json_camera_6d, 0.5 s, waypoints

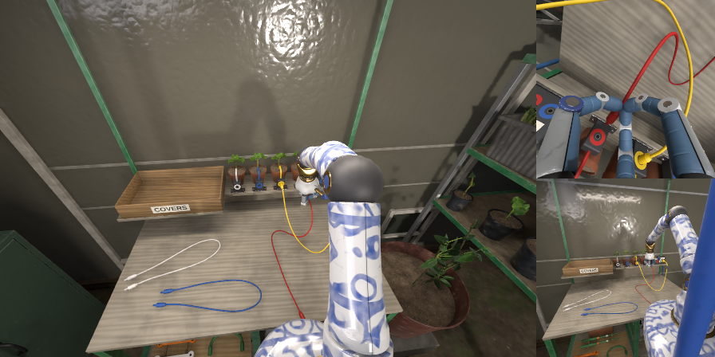R 160 85 870, 12 62 78, -98 19 0, 0, tips 0 -14 133, 5 1 134, -4 2 134. Base. Camera 795, 0 -79 -62
{"arm": {"position": [0.160, 0.085, 0.870], "rotation": [0.146, 0.764, -0.629, -0.982, 0.186, -0.002], "gripper": 0.000, "thumb": [0.000, -0.014, 0.133], "index": [0.005, 0.001, 0.134], "middle": [-0.004, 0.002, 0.134]}, "base": [0.000, 0.000, 0.000]}

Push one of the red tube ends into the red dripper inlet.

{"arm": {"position": [0.160, 0.069, 0.879], "rotation": [0.154, 0.763, -0.628, -0.981, 0.191, -0.008], "gripper": 0.005, "thumb": [0.000, -0.002, 0.125], "index": [-0.013, -0.008, 0.118], "middle": [0.013, -0.008, 0.119]}, "base": [0.000, 0.000, 0.000]}
